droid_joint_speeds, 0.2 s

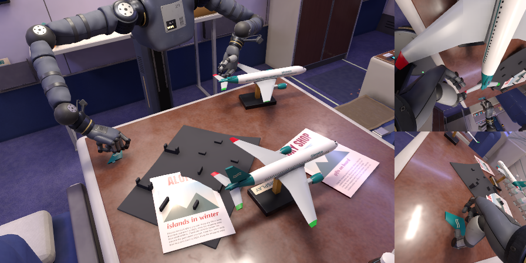R joints 46 96 -80 85 147 -48 -93, 376 -537 742, 3 3 -100, 65 76 4, 29, tips 16 16 107, 16 77 108, 6 43 74, -10 40 66, -21 39 60. L joints 39 46 -54 128 74 -59 160, 407 1 858, 11 -99 -9, -2 -9 100, 12, tips 15 -34 125, 24 -60 126, 6 -60 125, -10 -40 66, -21 -39 60. Torso joints 586. Base. Camera 1184 -828 1444, -59 51 -62, 69 72 -7

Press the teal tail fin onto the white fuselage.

[-0.04, -0.09, -0.08, -0.09, 0.09, 0.07, -0.14, 0.69, 0.000, 0.000, 0.000, 0.000, 0.000, 0.000, 0.000, 0.000, 0.000, 0.000, 0.000, 0.000, 0.000, 0.000, 0.000, 0.00, 0.00, 0.00, 0.00, 0.00, 0.00, 0.00, 0.88, 0.000, 0.000, 0.000, 0.000, 0.000, 0.000, 0.000, 0.000, 0.000, 0.000, 0.000, 0.000, 0.000, 0.000, 0.000, 0.000, 0.000, 0.000, 0.00]
